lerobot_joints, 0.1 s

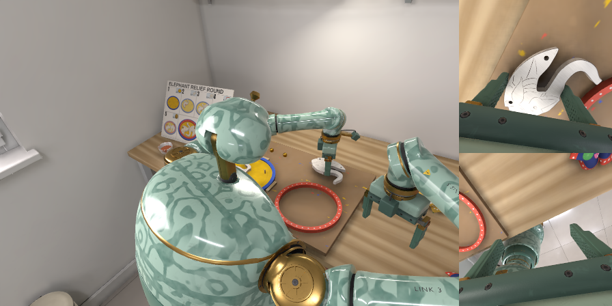R joints 131 56 -96 125 -108 116 -150, 417 -228 995, 0 0 -100, 0 -100 0, 110. L joints 97 17 -80 59 117 -114 23, 648 133 849, 0 -1 -100, -83 -56 0, 87. Torso joints 207. Base. Camera -104 -430 1597, 40 71 -58, 81 -57 -13
{"right_j1.pos": 131.1, "right_j2.pos": 56.3, "right_j3.pos": -96.1, "right_j4.pos": 124.9, "right_j5.pos": -107.6, "right_j6.pos": 116.5, "right_j7.pos": -150.2, "right_grip.pos": 100, "left_j1.pos": 96.8, "left_j2.pos": 16.8, "left_j3.pos": -79.8, "left_j4.pos": 59.5, "left_j5.pos": 117.4, "left_j6.pos": -113.7, "left_j7.pos": 23.4, "left_grip.pos": 79, "t1.pos": 206.6, "forward.pos": 0.0, "left.pos": 0.0, "turn_left.pos": 0.0}

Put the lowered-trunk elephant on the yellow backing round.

{"right_j1.pos": 131.1, "right_j2.pos": 56.2, "right_j3.pos": -96.1, "right_j4.pos": 124.9, "right_j5.pos": -107.6, "right_j6.pos": 116.5, "right_j7.pos": -150.1, "right_grip.pos": 100, "left_j1.pos": 98.7, "left_j2.pos": 21.0, "left_j3.pos": -79.4, "left_j4.pos": 66.9, "left_j5.pos": 121.6, "left_j6.pos": -117.5, "left_j7.pos": 23.7, "left_grip.pos": 73, "t1.pos": 206.6, "forward.pos": 0.3, "left.pos": -0.1, "turn_left.pos": 0.0}
